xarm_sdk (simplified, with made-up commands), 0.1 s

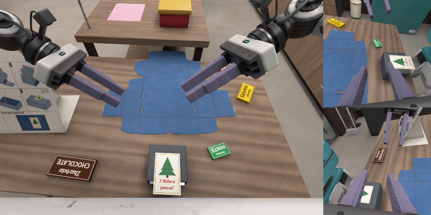R 386 -67 274, -28 80 -52, 93 8 -37, 44. L 405 121 232, -19 -79 -59, -96 1 29, 44. Base. Head 0 55. Camera 143 0 550, 57 0 -82, 0 -100 0
right.set_servo_cartesian([385.6, -66.6, 274.2, -144.9, -50.1, 66.9])
right.set_gripper_position(292)
left.set_servo_cartesian([404.5, 121.3, 232.2, 153.5, -49.0, -70.1])
left.set_gripper_position(295)
base.move(0.0, 0.0, 0.0)
head.move(0.1, 54.9)

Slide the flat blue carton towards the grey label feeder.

right.set_servo_cartesian([398.4, -62.6, 259.0, -126.9, -44.6, 39.5])
left.set_servo_cartesian([415.4, 111.2, 219.2, 135.5, -45.7, -42.3])
base.move(-0.1, 0.1, 0.0)
